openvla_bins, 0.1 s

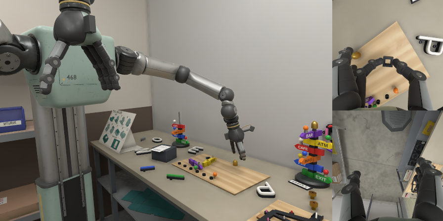R -181 -56 468, 4 99 13, 63 -13 77, 126, tips 0 -75 145, 23 74 147, 0 74 147, -23 74 147. L 378 224 1079, 31 94 11, -8 14 -99, 19, tips 0 20 145, 23 -83 143, 0 -17 147, -23 -83 143. Base. Camera 485, -4 -99 -13

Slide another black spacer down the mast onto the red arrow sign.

128 128 128 128 128 128 255 128 128 128 128 128 128 128 128 128 128 128 128 116 116 142 127 106 125 8 128 126 128 128 130 129 128 130 127 128 129 128 128 128 128
